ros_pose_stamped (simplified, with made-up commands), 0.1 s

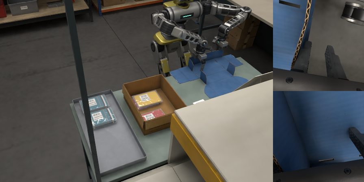R 387 -50 17, -4 0 -100, 100 -1 -4, 108. L 332 182 28, 0 0 -100, -100 1 0, 27. Base. Camera 1684 -1149 1200, -68 31 -66, 42 91 0
right_pose: {position: {x: 0.3868, y: -0.0502, z: 0.0173}, orientation: {x: -0.710, y: -0.704, z: 0.016, w: 0.016}}
right_gripper: {position: 0.1081}
left_pose: {position: {x: 0.3318, y: 0.1823, z: 0.0276}, orientation: {x: -0.704, y: 0.710, z: -0.001, w: 0.000}}
left_gripper: {position: 0.0268}
base: {forward: 0.0000, left: 0.0000, turn_left: 0.000}

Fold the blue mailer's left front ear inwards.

right_pose: {position: {x: 0.3868, y: -0.0516, z: 0.0085}, orientation: {x: -0.708, y: -0.705, z: 0.029, w: 0.028}}
right_gripper: {position: 0.1094}
left_pose: {position: {x: 0.3512, y: 0.1783, z: 0.0276}, orientation: {x: -0.705, y: 0.709, z: -0.001, w: 0.001}}
left_gripper: {position: 0.0479}
base: {forward: 0.0001, left: 0.0001, turn_left: 0.000}
